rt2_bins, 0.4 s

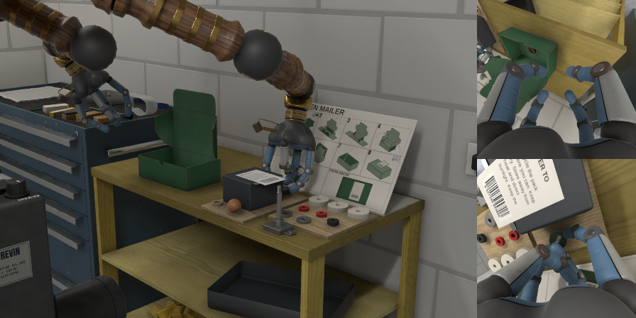R 652 -426 36, -36 -8 -93, 91 18 -37, 0, tips 0 33 118, 31 1 180, -1 -3 159, -22 1 180. L 543 124 171, 36 -44 -83, -63 54 -56, 60, tips 0 40 179, 40 0 179, 0 -40 179, -40 0 178. Base. Camera -746 -1324 573, 77 58 -27, 60 -80 0

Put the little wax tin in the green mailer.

0 129 128 129 128 128 128 255 128 128 126 128 128 128 128 128 128 132 127 127 128 128 128 128 128 128 177 128 128 128 128 128 128 128 128 128 128 128 128 128 128 128
